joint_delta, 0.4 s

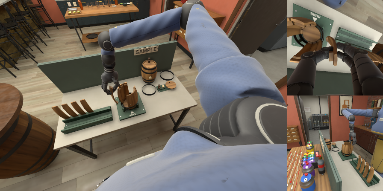R joints 97 37 -105 112 -67 4 71, 695 -90 285, -2 19 -98, -8 98 19, 3, tips 0 -14 176, 15 11 178, -15 13 177. Torso joints 880. Base. Camera 124 -44 889, 54 -31 -79, -50 -87 0

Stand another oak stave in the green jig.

R492531511530494466652497t500522489i500482492m500483493 B500500500
